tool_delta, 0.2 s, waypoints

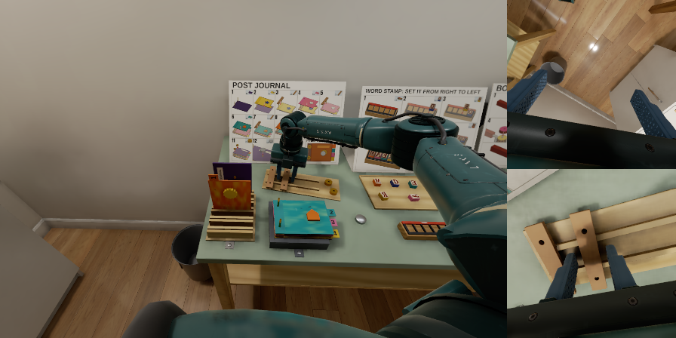R 113 516 533, -1 100 1, 97 1 -25, 38. L -414 127 64, 0 100 0, -93 0 -37, 110. Base. Head -22 42. Camera 542, 0 67 74, 100 0 0

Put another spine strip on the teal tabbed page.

R500500500500500500464 B500500500
